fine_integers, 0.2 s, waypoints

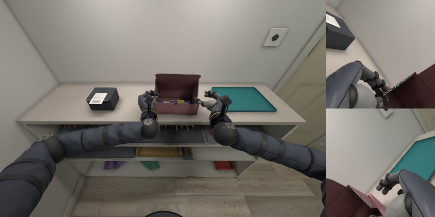R 564 -218 927, 87 45 -22, 47 -88 3, 50, tips 15 15 124, 24 80 126, 6 80 126, -11 40 71, -21 39 59. L 624 -4 912, 82 -56 -13, -56 -83 1, 2, tips 15 -37 124, 23 -55 125, 6 -54 126, -10 -42 58, -22 -41 53. Base. Head -5 43. Camera 133 -6 1269, 73 -6 -68, -8 -100 0
56387,-21806,92739,-21822,-5651,-17610,5032,1522,1471,12446,2395,7991,12564,625,8016,12574,-1059,4017,7057,-2150,3927,5888,62409,-433,91155,20134,-6099,17546,218,1522,-3736,12425,2318,-5467,12547,633,-5441,12583,-972,-4219,5807,-2181,-4078,5318,0,0,0,-786,7465

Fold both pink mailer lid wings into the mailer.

55444,-24033,95333,-22570,-7420,-16303,9040,1520,-639,12445,2391,10079,12561,625,10024,12563,-960,4014,6896,-2124,3931,5910,62418,-509,90820,20220,-6122,17449,0,1445,-4231,12322,2258,-5091,12379,584,-4905,12333,-987,-4189,5737,-2115,-4071,5250,-3,0,-1,-789,7464
